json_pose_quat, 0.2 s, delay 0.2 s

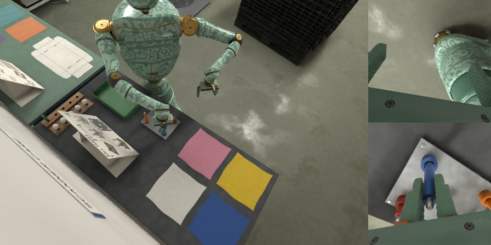R 536 19 106, -1 -1 -100, 1 -100 1, 15. L 322 340 100, 0 0 -100, 0 -100 0, 110. Base. Camera 1107 8 1227, -46 11 -88, 16 99 4
{"right": {"position": [0.536, 0.019, 0.106], "rotation": [0.005, 1.000, 0.003, -0.007], "gripper": 0.015}, "left": {"position": [0.322, 0.340, 0.100], "rotation": [0.000, -1.000, 0.000, 0.000], "gripper": 0.110}, "base": [0.000, 0.000, 0.000]}

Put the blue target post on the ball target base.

{"right": {"position": [0.537, 0.019, 0.099], "rotation": [0.005, 1.000, 0.003, -0.006], "gripper": 0.000}, "base": [0.000, 0.000, -0.001]}
